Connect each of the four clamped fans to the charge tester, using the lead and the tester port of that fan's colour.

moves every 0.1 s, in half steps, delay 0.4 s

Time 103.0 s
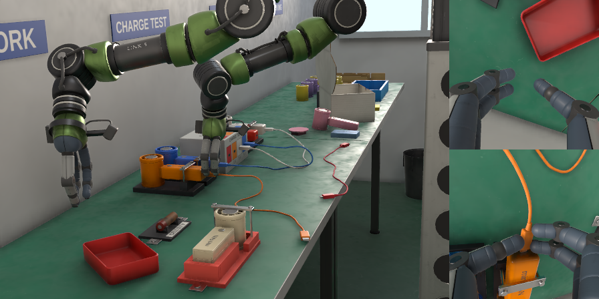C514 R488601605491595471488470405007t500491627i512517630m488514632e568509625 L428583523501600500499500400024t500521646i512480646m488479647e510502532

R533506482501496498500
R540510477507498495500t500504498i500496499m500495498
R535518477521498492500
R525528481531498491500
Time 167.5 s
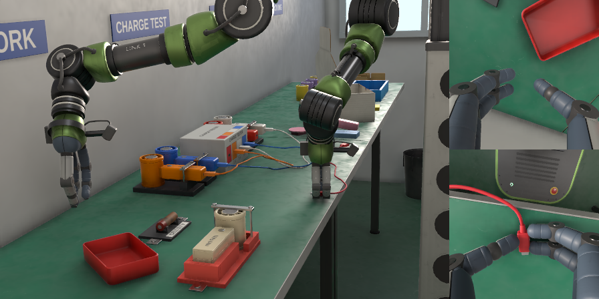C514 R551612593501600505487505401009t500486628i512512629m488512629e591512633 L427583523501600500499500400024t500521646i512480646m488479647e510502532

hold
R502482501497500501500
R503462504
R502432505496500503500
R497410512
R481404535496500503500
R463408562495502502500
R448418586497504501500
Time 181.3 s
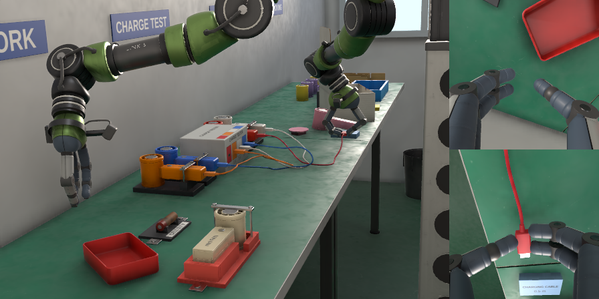C514 R585601705500600501406500535012t500484628i512513630m488513630e589512634 L428583523501600500499500400024t500521646i512480646m488479647e510502532

R397464419501448503500
R398470418501448503500
R400476412499448502500
R399482410498448504500
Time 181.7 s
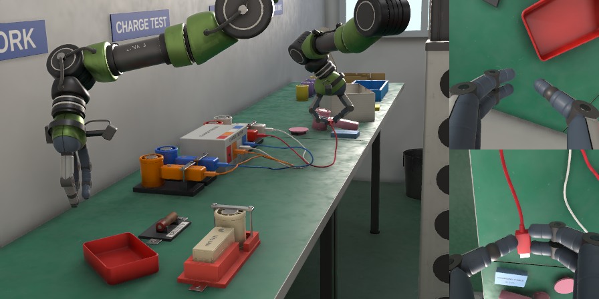C514 R572590694500600502401500510012t500484628i512513630m488513630e593511623 L428583523501600500499500400024t500521646i512480646m488479647e510502532

R401488406498446504500t500507497i500493496m500493496
R402494404500448504500
R403500402498448504500
R403504402498448504500
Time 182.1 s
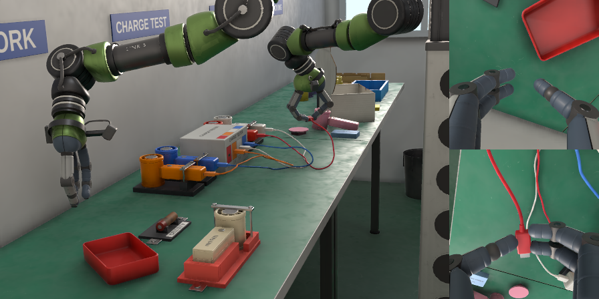C514 R555586681499600502402500481012t500485628i512513630m488513630e600511620 L428583523501600500499500400024t500521646i512480646m488479647e510502532

R403508402498448504500
R404518405498448504500
R406530409498448504500
R414548421498446504500
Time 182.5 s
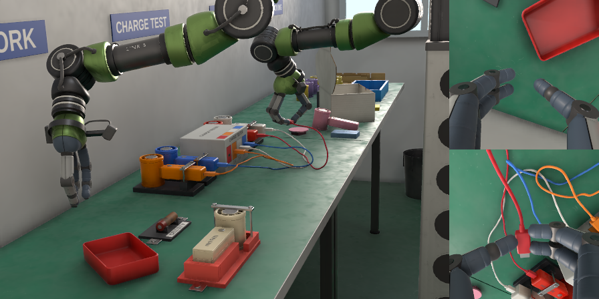C514 R539585666497600502411499454012t500484628i512513630m488513630e604511624 L428583523501600500499500400024t500521646i512480646m488479647e510502532

R425564440498446504500
R437570465498448504500
R448564488498450504500
R457550502499454502500
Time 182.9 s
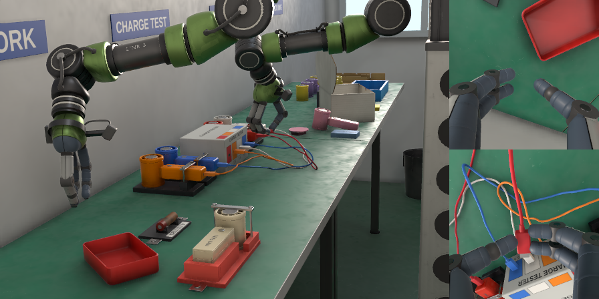C514 R523588651496600501429498430012t500484628i512513630m488513630e598511630 L427583523501600500499500400024t500521646i512480646m488479647e510502532

R464534510499460502500
R478518509499472502500
R490508506
Rt500509495i500493497m500493497
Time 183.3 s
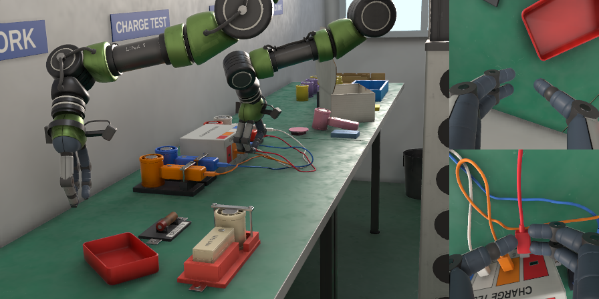C514 R512599645495600499452497412012t500484628i512513630m488513630e589512631 L427583523501600500499500400024t500521646i512480646m488479647e510502532

hold
hold
hold
hold
